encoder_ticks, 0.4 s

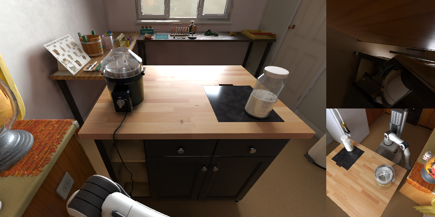R joints -70 72 85 -87 58 54, 413 418 397, 30 -72 -63, 75 59 -31, 54, tips 21 29 177, 33 104 178, 9 105 178, -14 57 93, -30 55 84. Torso joints 319. Base. Head 0 38. Camera 27 159 1398, 79 0 -61, 0 -100 0
1253,2865,3013,1058,2710,2662,54,21,29,177,33,104,178,9,105,178,-14,57,93,-30,55,84,319,0,0,2048,2047,2479

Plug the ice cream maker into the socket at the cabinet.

1248,2960,2910,1033,2741,2521,54,21,29,177,33,104,178,9,105,178,-14,57,93,-30,55,84,319,0,0,2048,2046,2480
